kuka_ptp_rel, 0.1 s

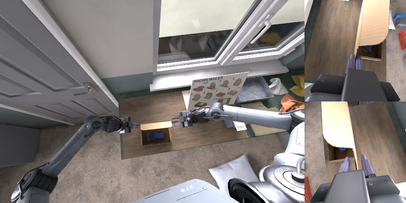R joints 31 69 -80 113 -26 -8 30, 318 -208 179, 16 55 -82, 98 -18 7, 36. L joints 31 37 -61 97 -59 -15 21, 367 53 180, -6 -57 -82, -98 18 -6, 6. Torso joints 706. Base. Head -17 69. Camera 214 -16 964, 35 -10 -93, -29 -96 0

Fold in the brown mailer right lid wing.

R: GRIP(0.2)
L: GRIP(0.0)
